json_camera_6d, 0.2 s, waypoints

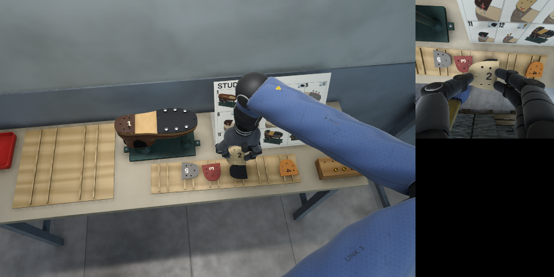R 102 51 1053, -2 46 89, 100 -7 6, 43, tips 0 -35 177, 15 30 178, -15 30 178. Base. Camera 1898, 2 -46 -89
{"arm": {"position": [0.102, 0.051, 1.053], "rotation": [-0.090, -0.887, 0.453, 0.996, -0.071, 0.058], "gripper": 0.043, "thumb": [0.000, -0.035, 0.177], "index": [0.015, 0.030, 0.178], "middle": [-0.015, 0.030, 0.178]}, "base": [0.000, 0.000, 0.000]}

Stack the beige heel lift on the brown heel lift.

{"arm": {"position": [-0.025, 0.000, 0.983], "rotation": [-0.082, -0.889, 0.451, 0.996, -0.063, 0.056], "gripper": 0.028, "thumb": [0.000, -0.026, 0.175], "index": [0.015, 0.024, 0.176], "middle": [-0.015, 0.024, 0.176]}, "base": [0.000, 0.000, 0.000]}
